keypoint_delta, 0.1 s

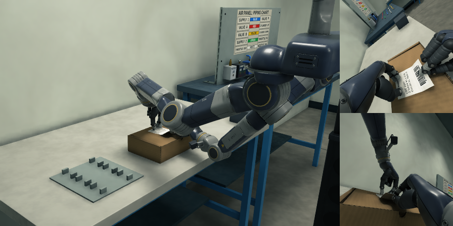R 29 517 1359, -71 42 56, -13 -87 49, 0, tips 15 43 123, 17 51 126, 6 45 63, -10 43 56, -22 42 50. L -38 520 1413, 0 100 -1, -48 -1 -88, 21, tips 15 -29 124, 24 -65 125, 6 -65 125, -10 -40 66, -21 -39 59. Base. Camera 610, 1 31 95, 100 -4 0

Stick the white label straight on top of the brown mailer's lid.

R501499499500504497499496502t500499500i500501500m500500500r500499500l500500500 L502511500497499497502499505t500500500i500500500m500500500r500500500l501500500 B500500500
